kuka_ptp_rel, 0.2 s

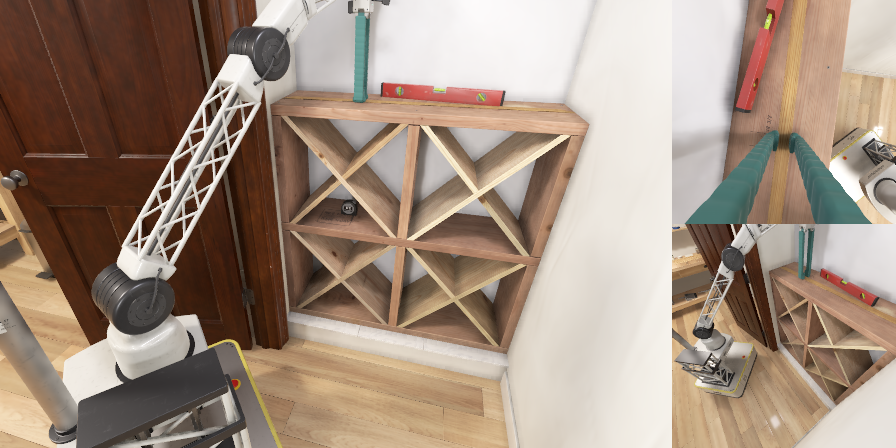R joints 71 38 29 0 112 -117, 371 -880 1177, 0 0 -100, -72 69 0, 27. Torso joints 204. Camera -794 -103 1447, 74 -43 -51, -50 -87 0

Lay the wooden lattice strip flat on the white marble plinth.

PTP_REL {A1 0.37, A2 -1.52, A3 1.89, A4 0.68, A5 -1.44, A6 -0.15}
GRIP(17.3)
